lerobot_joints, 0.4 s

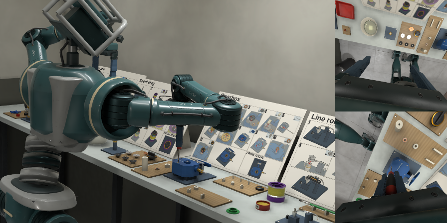R joints 87 35 -80 113 -89 99 125, 395 -107 937, 0 0 -100, 73 68 0, 20. L joints 143 62 -107 114 -55 108 -126, 331 276 1131, 0 0 -100, 0 -100 0, 110. Torso joints 333. Base. Camera -811 -1435 1416, 64 74 -20, 76 -64 5
{"right_j1.pos": 87.0, "right_j2.pos": 35.3, "right_j3.pos": -79.5, "right_j4.pos": 113.4, "right_j5.pos": -88.7, "right_j6.pos": 99.1, "right_j7.pos": 124.8, "right_grip.pos": 19, "left_j1.pos": 143.5, "left_j2.pos": 62.0, "left_j3.pos": -106.9, "left_j4.pos": 113.8, "left_j5.pos": -54.6, "left_j6.pos": 108.1, "left_j7.pos": -126.1, "left_grip.pos": 100, "t1.pos": 332.7, "forward.pos": 0.0, "left.pos": 0.0, "turn_left.pos": 0.0}

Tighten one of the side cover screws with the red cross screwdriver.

{"right_j1.pos": 86.3, "right_j2.pos": 35.3, "right_j3.pos": -78.5, "right_j4.pos": 113.4, "right_j5.pos": -88.9, "right_j6.pos": 99.5, "right_j7.pos": 77.0, "right_grip.pos": 0, "left_j1.pos": 143.5, "left_j2.pos": 62.0, "left_j3.pos": -106.9, "left_j4.pos": 113.8, "left_j5.pos": -54.6, "left_j6.pos": 108.1, "left_j7.pos": -126.1, "left_grip.pos": 100, "t1.pos": 332.9, "forward.pos": 0.0, "left.pos": 0.0, "turn_left.pos": 0.0}
